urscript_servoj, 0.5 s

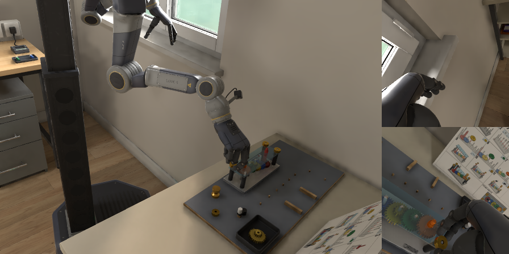R joints 85 -1 -34 95 -15 -59 24, 307 -524 89, 0 -1 -100, 32 -95 1, 17, tips 14 30 125, 24 62 126, 6 62 126, -9 40 65, -21 39 59. L joints -91 -39 77 137 34 -93 19, 314 178 253, -16 6 -98, -93 34 17, 96, tips 15 12 123, 21 -106 124, 4 -106 125, -13 -107 122, -28 -104 102. Torso joints 733. Base. Camera -163 -1142 671, 39 76 -53, 91 -41 8
servoj([1.4820, -0.0168, -0.5985, 1.6571, -0.2632, -1.0374, 0.4248]) # right
rq_move(210) # right
set_thumb([0.014, 0.030, 0.125]) # right
set_index([0.024, 0.062, 0.126]) # right
set_middle([0.006, 0.062, 0.126]) # right
set_ring([-0.009, 0.040, 0.065]) # right
set_little([-0.021, 0.039, 0.059]) # right
servoj([-1.5957, -0.6736, 1.3447, 2.3858, 0.5906, -1.6204, 0.3382]) # left
rq_move(0) # left
set_thumb([0.015, 0.012, 0.123]) # left
set_index([0.021, -0.106, 0.124]) # left
set_middle([0.004, -0.106, 0.125]) # left
set_ring([-0.013, -0.107, 0.122]) # left
set_little([-0.028, -0.104, 0.102]) # left
set_torso([0.733])
set_base([0.000, 0.000, 0.0000])

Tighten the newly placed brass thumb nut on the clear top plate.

servoj([1.4130, 0.0368, -0.6421, 1.6191, -0.4209, -1.1716, 0.7992]) # right
rq_move(254) # right
set_thumb([0.017, 0.048, 0.119]) # right
set_index([0.023, 0.056, 0.123]) # right
set_middle([0.005, 0.056, 0.122]) # right
set_ring([-0.010, 0.040, 0.061]) # right
set_little([-0.020, 0.039, 0.056]) # right
servoj([-1.5997, -0.6728, 1.3471, 2.3843, 0.5901, -1.6217, 0.3390]) # left
set_base([0.000, 0.000, 0.0003])
